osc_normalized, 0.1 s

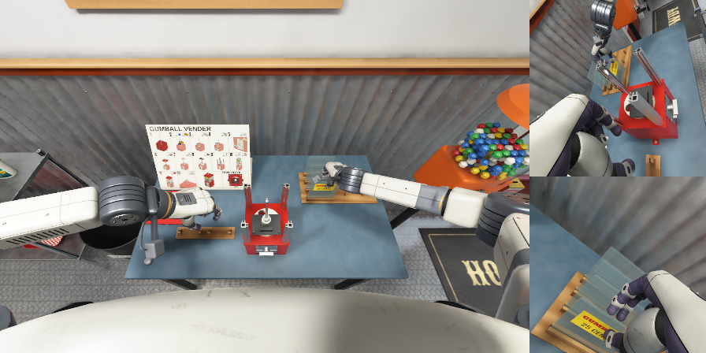R 577 -247 150, 6 0 -100, 100 -1 6, 17, tips 15 31 124, 23 63 126, 6 63 125, -10 40 66, -22 39 59. L 338 154 329, 0 0 -100, -50 87 0, 20, tips 15 -23 124, 15 -71 125, 6 -44 74, -10 -40 66, -21 -39 59. Base. Head 0 56. Camera 121 0 864, 56 0 -83, 0 -100 0

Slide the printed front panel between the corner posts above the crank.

[0.000, 0.000, 0.000, 0.000, 0.000, 0.000, 0.85, 0.000, 0.016, 0.000, 0.000, -0.019, 0.000, 0.000, -0.016, 0.000, 0.000, 0.000, 0.000, 0.000, 0.000, 0.000, 0.000, 0.000, 0.000, 0.000, 0.000, 0.000, 0.59, 0.000, 0.000, 0.000, 0.000, 0.000, 0.000, 0.000, 0.000, 0.000, 0.000, 0.000, 0.000, 0.000, 0.000, 0.000, 0.000, 0.000, 0.000, 0.000, 0.000]
